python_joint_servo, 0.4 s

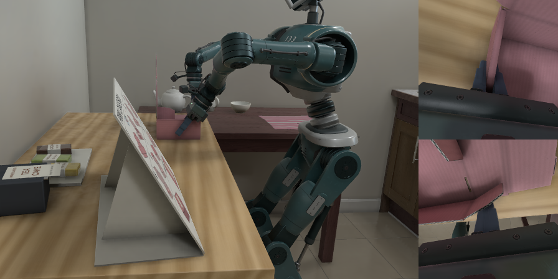R joints 91 58 -102 111 92 -73 52, 422 -226 50, 0 14 -99, 0 -99 -14, 0. L joints 96 18 -118 108 47 -69 107, 494 44 31, 59 1 -81, 1 -100 0, 9. Torso joints 388. Base. Camera 552 1415 405, -12 -95 -28, -99 11 3
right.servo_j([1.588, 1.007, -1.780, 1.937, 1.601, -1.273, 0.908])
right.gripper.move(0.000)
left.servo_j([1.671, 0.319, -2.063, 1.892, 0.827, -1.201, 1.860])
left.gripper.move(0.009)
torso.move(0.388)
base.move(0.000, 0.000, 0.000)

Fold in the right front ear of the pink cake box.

right.servo_j([1.592, 0.842, -1.786, 1.871, 1.602, -1.253, 1.009])
left.servo_j([1.663, 0.318, -2.068, 1.893, 0.814, -1.192, 1.864])
left.gripper.move(0.000)
